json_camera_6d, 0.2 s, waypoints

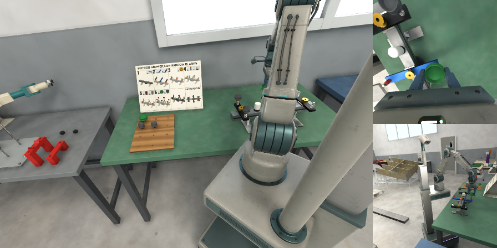R 438 -203 949, 10 77 63, 16 -64 75, 49. Base. Camera 1451, -9 -77 -63
{"arm": {"position": [0.438, -0.203, 0.949], "rotation": [-0.982, -0.027, 0.186, 0.160, -0.638, 0.753], "gripper": 0.049}, "base": [0.000, 0.000, 0.000]}

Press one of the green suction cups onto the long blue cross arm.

{"arm": {"position": [0.443, -0.201, 0.950], "rotation": [-0.982, -0.027, 0.186, 0.160, -0.639, 0.753], "gripper": 0.039}, "base": [0.000, 0.000, 0.000]}
